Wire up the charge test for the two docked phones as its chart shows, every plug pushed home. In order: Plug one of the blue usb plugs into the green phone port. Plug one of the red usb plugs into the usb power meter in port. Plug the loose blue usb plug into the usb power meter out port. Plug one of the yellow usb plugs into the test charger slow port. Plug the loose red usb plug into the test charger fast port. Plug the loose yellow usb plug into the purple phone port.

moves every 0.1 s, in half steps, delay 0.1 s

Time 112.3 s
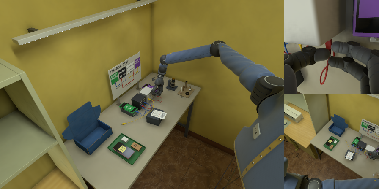C537 R520747568475590464562543566000t500485659i515509661m485505659e633627551

hold
hold
R493494508500502500500t500504498i500499499m500500499
R497496503t500499498i500504499m500507500
R501496498500500500500t500494499i500510499m500514501
R503496497t500492500i500512500m500515501
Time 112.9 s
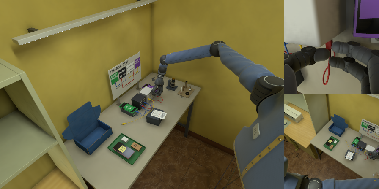C537 R520747568475590464561544566005t500484658i515512660m485510659e634627552

R502492494503502497500t500492501
R503490492508502495500t500493501
R503488491511500493500t500497500
R503482492511500493500t500498500i500502500m500502500
R503466492508500496500t500496500i500506500m500506500
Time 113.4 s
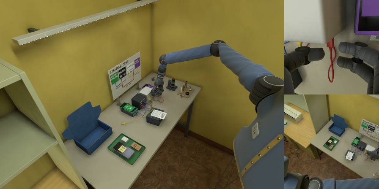C537 R520745568479593470563536568023t500475659i515521660m485521660e634626552

R499450485508500501500
R492436465523498506500m500504500
R479430441537494509500
R465440421546490513500
R449456411550486514500
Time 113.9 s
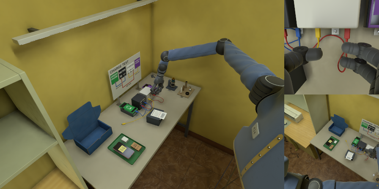C537 R516731557473596494558521579032t500472659i515527660m485527660e644623552

R437472409546482513500
R431482409541480511500e435486497
R427490407534478506500e413480494
R426492407527476501500
R423500408520476497500
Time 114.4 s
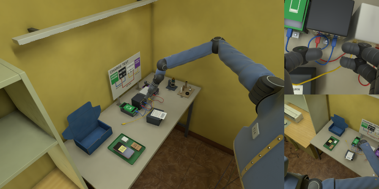C537 R496726533464590523540493591032t500472659i515527660m485527660e625620551

R420504409513474494500
R420508411507474488500e379490469
R419512413502474482500e368490460
R419518419496472477500e370492453
R423526421491472473500e371498444
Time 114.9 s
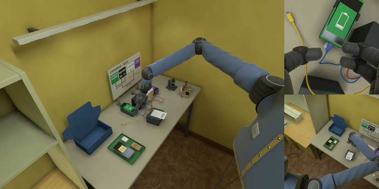C537 R473730509471594519514485598032t500472659i515527660m485527660e589616541

R426534428486476469500e367506432
R428536435483478466500e371522427
R445552448484482469500e383532425
R460562458487486476500e401530432
R479558475492492486500e436530453
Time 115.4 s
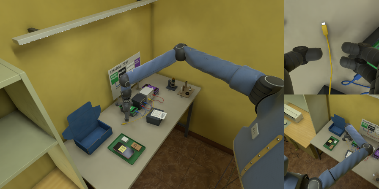C537 R457745492498600502492498600032t500472659i515527660m485527660e556621521

R493536491498496495500e468526476
R503518499e487518489
hold
hold
R501498496
